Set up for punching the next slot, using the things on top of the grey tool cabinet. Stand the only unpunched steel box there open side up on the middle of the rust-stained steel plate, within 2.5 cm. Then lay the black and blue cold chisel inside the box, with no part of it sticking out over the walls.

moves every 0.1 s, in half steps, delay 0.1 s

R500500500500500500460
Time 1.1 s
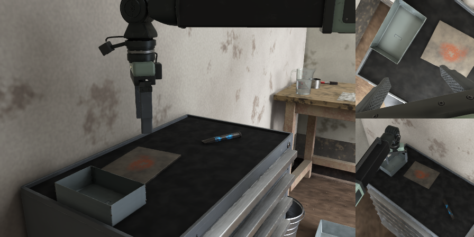C516 R480562445500600500478500598110e504494438

R494500499500508500460
R481500496500522500460
R471500494500538500500
R462500494500548500460
R459500494500552500481
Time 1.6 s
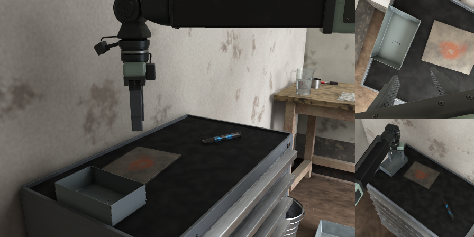C516 R476562444500600500498500600059e501494437

R459500494500554500500
R459500494500554500500
R459500494500552500500
R465500493500546500500
R474500494501534503500
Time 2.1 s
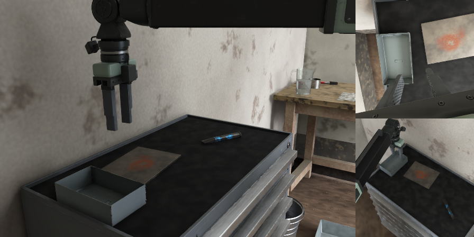C516 R465562443501600500545500590051e489494436

R485500498501520503500
hold
hold
R500500500500500500500
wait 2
R500504500
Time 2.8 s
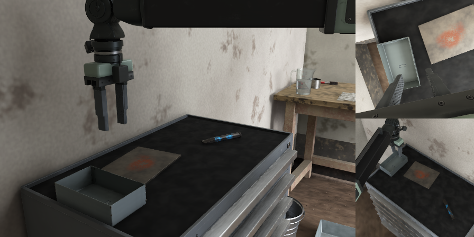C516 R462562442500600500556500583051e486494436

R500516500e500516500
R500532500e500532500
R500546500e500542500
R500556500e500546500
R500558500e500546500
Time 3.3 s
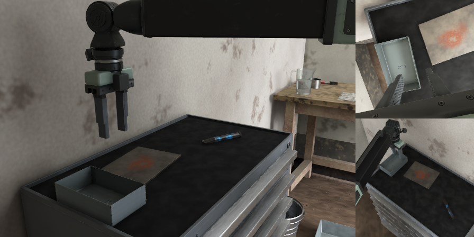C516 R462567442500600500556500583051e486500436

R500558500e500546500
R500556500e500546500
R500558500e500544500
R500558500e500544500
R500556500e500546500
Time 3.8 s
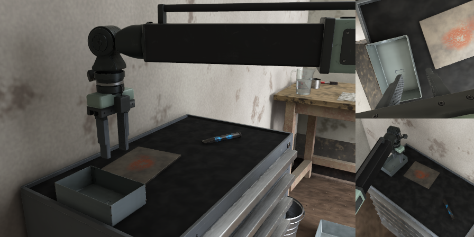C516 R462580442500600500556500583051e486513436

R500548500e500546500
R500532500e500532500
hold
hold
hold
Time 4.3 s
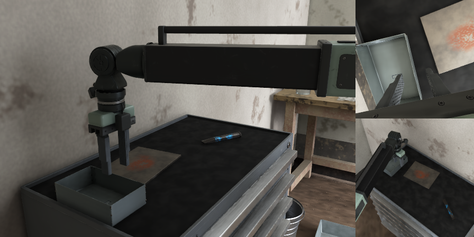C516 R462589442500600500556500583051e486522436

hold
hold
R500508500e500508500
R500524500e500524500
R500542500e500538500
R500550500e500546500
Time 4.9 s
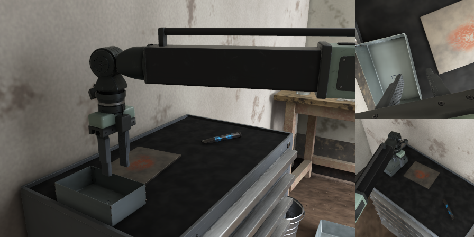C516 R462591442500600500556500583051e486524436

R500550500e500546500
R500542500e500542500
R500526500e500526500
hold
hold
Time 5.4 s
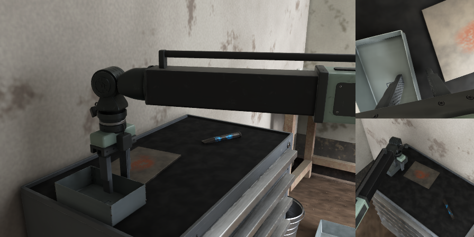C516 R462602442500600500556500583051e486535436

hold
hold
R500500500500500500460
R501500498500500500460
R501500498500500500460
R500500500500500500460
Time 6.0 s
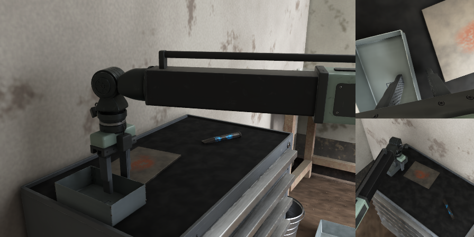C516 R462602442500600500556500583040e486535436

hold
hold
hold
hold
hold
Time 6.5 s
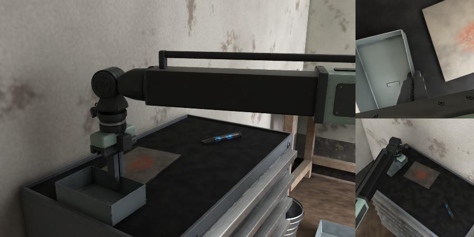C516 R462602442500600500556500583003e486535436

hold
R502494501
R502482501e500482500
R501464498e499466502
R500454500e499456502
R500454500e501456503
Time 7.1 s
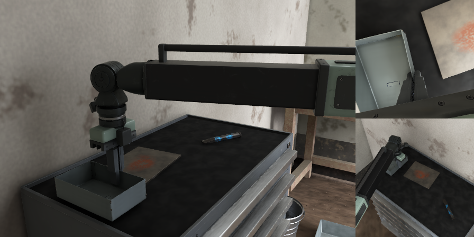C516 R462597442500600501556499583003e486531435

R500466500e501470503
R501484498497500501500e501488503
R500498500e501500503
R500502500e501504503
Re500504500
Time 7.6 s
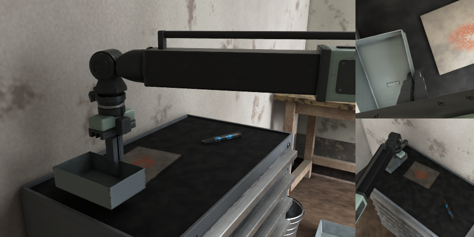C516 R462592442500600500556500583003e486525436

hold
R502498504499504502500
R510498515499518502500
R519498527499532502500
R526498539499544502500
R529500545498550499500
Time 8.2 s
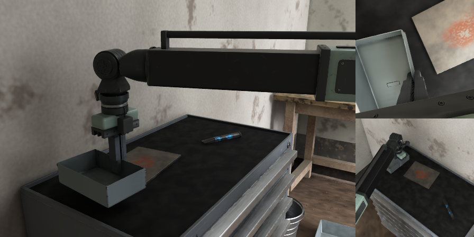C516 R464592445500600500566500575003e488525438

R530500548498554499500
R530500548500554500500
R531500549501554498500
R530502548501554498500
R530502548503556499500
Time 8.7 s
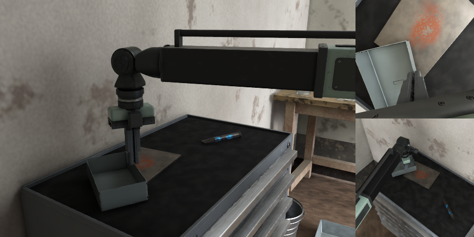C516 R471592457500600499593501536003e495525449

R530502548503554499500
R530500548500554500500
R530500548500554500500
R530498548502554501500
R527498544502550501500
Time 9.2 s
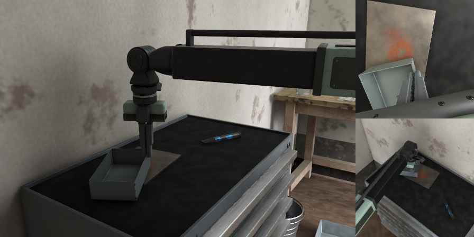C516 R479592470500600500599500485003e502525460

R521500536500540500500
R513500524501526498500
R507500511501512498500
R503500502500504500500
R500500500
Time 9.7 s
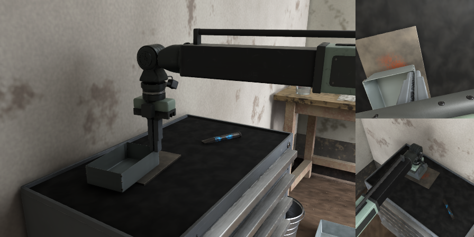C516 R484592478500600501590500456003e506525467

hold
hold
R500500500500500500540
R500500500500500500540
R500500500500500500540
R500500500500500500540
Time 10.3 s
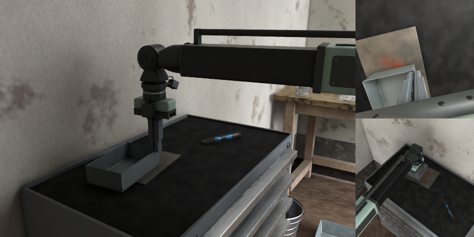C516 R484592478500600500590500456010e507525467

hold
hold
hold
hold
hold
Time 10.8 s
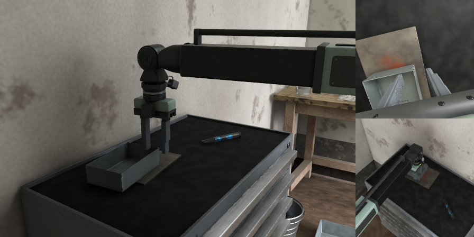C516 R484592478500600500590500455050e507525467

hold
R483500466
R466500431
R458500414
R462500424
R477500453
hold
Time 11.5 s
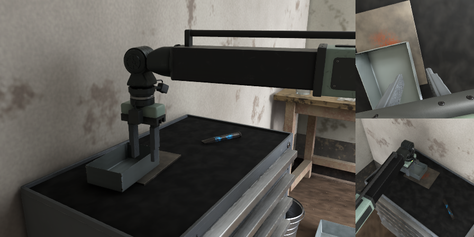C516 R477592463500600501590500455050e500525453

hold
R500500500
hold
R500510500e500510500
R500526500e502526501
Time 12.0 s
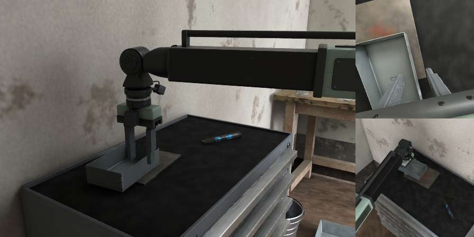C516 R475592461500600500590500455050e499525452

R500538500e502540501
R500540500e500540500
R500530500e502530501
hold
hold
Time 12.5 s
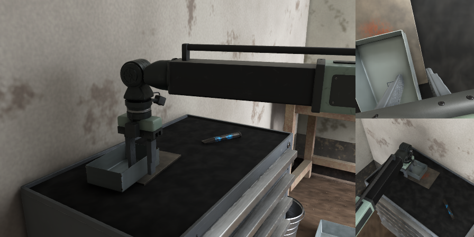C516 R475600461500600500590500456050e499533452

hold
hold
R500500500500500500460
R500500500500500500460
R500500500500500500460
R500500500500500500460
